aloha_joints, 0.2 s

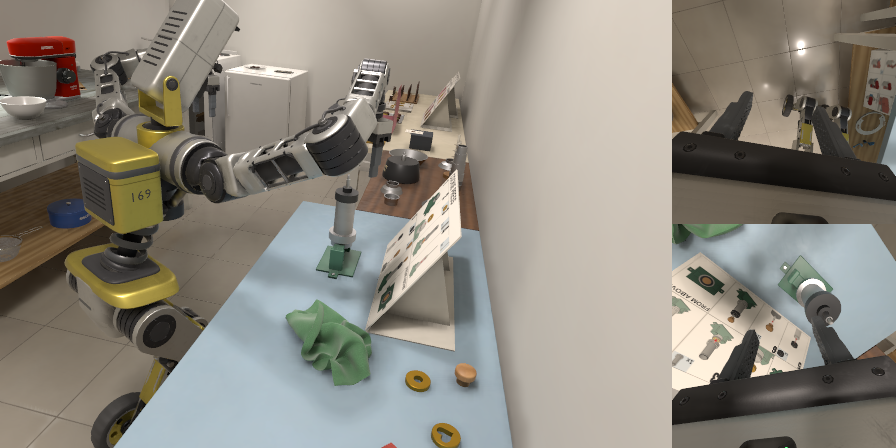R joints -3 115 30 106 -57 105 -142, 326 -371 296, 1 1 -100, 17 98 1, 64. L joints 135 62 -113 91 111 -106 -149, 419 363 268, 0 0 -100, 6 -100 0, 72. Torso joints 310. Base. Camera -528 -957 633, 72 54 -43, 63 -77 9
[2.348, 1.079, -1.973, 1.587, 1.931, -1.854, -2.593, 0.65, -0.054, 2.011, 0.518, 1.853, -1.000, 1.831, -2.475, 0.58, 0.310, 0.000, 0.000, 0.000]

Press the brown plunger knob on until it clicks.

[2.347, 1.079, -1.974, 1.588, 1.929, -1.852, -2.593, 0.65, 0.128, 1.897, 0.376, 1.879, -1.081, 1.925, -2.442, 0.58, 0.311, 0.000, 0.000, 0.000]
